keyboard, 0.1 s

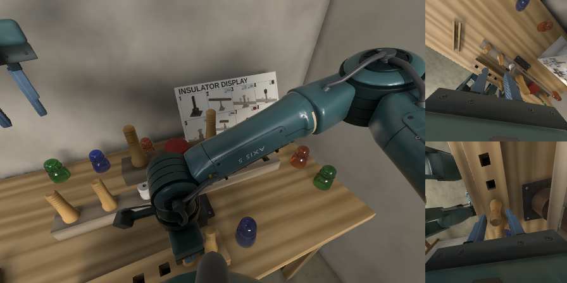R -56 410 156, -1 100 0, -38 0 92, 42. L -301 152 251, 1 100 0, 70 0 72, 34. Base. Head 0 40. Camera 532, 0 64 76, 100 0 0

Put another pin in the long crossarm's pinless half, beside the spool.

R> f1
